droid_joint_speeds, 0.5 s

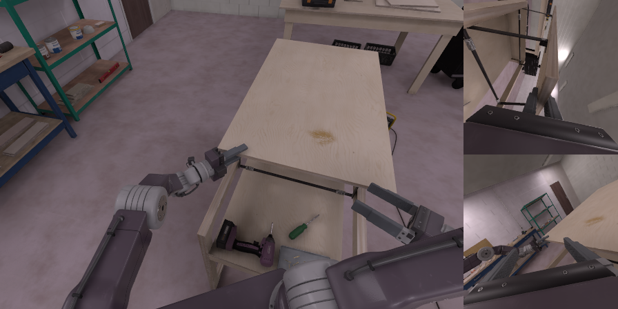R joints 100 44 110 53 102 41, 228 -425 1090, 88 47 -7, 42 -84 -35, 110. L joints -22 85 56 123 66 -58, 580 -237 955, 31 -95 0, 0 0 100, 17. Torso joints 672. Camera 18 -26 1583, 65 -19 -74, -29 -96 0

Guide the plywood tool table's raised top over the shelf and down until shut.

[0.02, -0.02, 0.02, -0.02, 0.01, -0.02, 0.00, 0.02, -0.14, 0.34, 0.05, 0.13, -0.18, 1.00, 0.000]
